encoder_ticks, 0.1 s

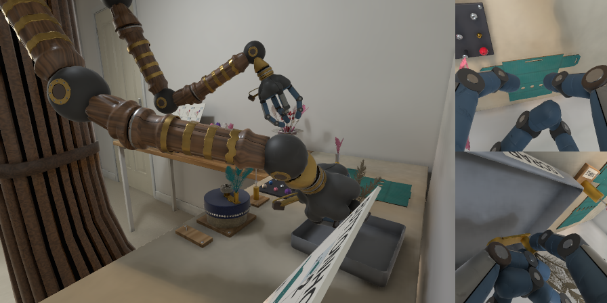R joints 16 27 -18 53 55 -47 -64, 884 -162 65, 59 52 -62, 48 39 79, 0, tips 0 17 152, 14 -3 180, 0 -25 111, -14 0 181. L joints 13 17 -16 105 3 -92 -70, 760 239 240, 48 0 -88, -23 96 -13, 0, tips 0 35 179, 32 0 178, 0 24 133, -33 0 179. Torso joints 537. Base. Camera 699 -732 356, -18 95 -25, 98 18 -3
2227,2360,1847,2656,2673,1509,1320,0,0,17,152,14,-3,180,0,-25,111,-14,0,181,2201,2236,1863,3238,2085,1004,1246,0,0,35,179,32,0,178,0,24,133,-33,0,179,537,0,0,2048

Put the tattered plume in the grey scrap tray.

2219,2372,1854,2608,2702,1523,1286,0,0,19,150,7,-2,177,0,-26,113,-7,-1,177,2202,2236,1863,3239,2085,1004,1246,0,0,35,178,32,0,178,0,24,133,-32,0,179,537,0,0,2048
